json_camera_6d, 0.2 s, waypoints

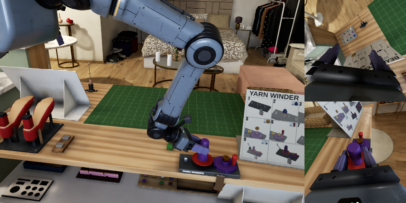R 198 176 948, 87 39 30, 12 42 -90, 46. L -502 -339 1274, -2 50 86, 61 69 -39, 94. Base. Camera 661, 2 -90 -43
{"right": {"position": [0.198, 0.176, 0.948], "rotation": [0.481, -0.819, -0.314, 0.124, 0.419, -0.900], "gripper": 0.046}, "left": {"position": [-0.502, -0.339, 1.274], "rotation": [0.795, -0.517, 0.319, 0.607, 0.693, -0.389], "gripper": 0.094}, "base": [0.000, 0.000, 0.000]}

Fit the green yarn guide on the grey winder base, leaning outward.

{"right": {"position": [0.191, 0.172, 0.946], "rotation": [0.481, -0.818, -0.314, 0.124, 0.418, -0.900], "gripper": 0.046}, "left": {"position": [-0.502, -0.339, 1.274], "rotation": [0.795, -0.516, 0.320, 0.607, 0.694, -0.389], "gripper": 0.094}, "base": [0.000, 0.000, 0.000]}
